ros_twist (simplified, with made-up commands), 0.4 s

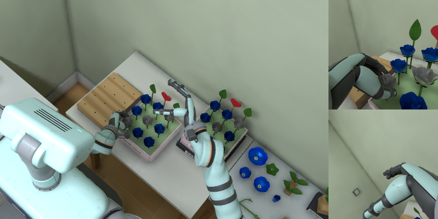R 371 -67 591, -24 96 -10, 96 26 12, 81, tips 13 -10 103, 18 89 104, 3 90 105. L 429 109 125, 64 -26 -72, -50 -86 -12, 34, tips 12 -12 105, 18 -59 106, 3 -57 105. Base. Camera -125 -348 1537, 43 23 -87, 63 -77 10

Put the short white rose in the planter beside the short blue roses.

right_twist: {linear: {x: 0.000, y: 0.000, z: 0.000}, angular: {x: 0.00, y: 0.00, z: 0.00}}
right_gripper: {position: 0.081}
right_thumb: {thumb_x: 0.000, thumb_y: 0.000, thumb_z: 0.000}
right_index: {index_x: 0.000, index_y: 0.000, index_z: 0.000}
right_middle: {middle_x: 0.000, middle_y: 0.000, middle_z: 0.000}
left_twist: {linear: {x: 0.000, y: 0.001, z: -0.037}, angular: {x: 0.00, y: 0.00, z: 0.00}}
left_gripper: {position: 0.030}
left_thumb: {thumb_x: 0.000, thumb_y: 0.000, thumb_z: 0.000}
left_index: {index_x: 0.000, index_y: 0.000, index_z: 0.000}
left_middle: {middle_x: 0.000, middle_y: 0.000, middle_z: 0.000}
cmd_vel: {linear: {x: 0.000, y: 0.000}, angular: {z: 0.000}}
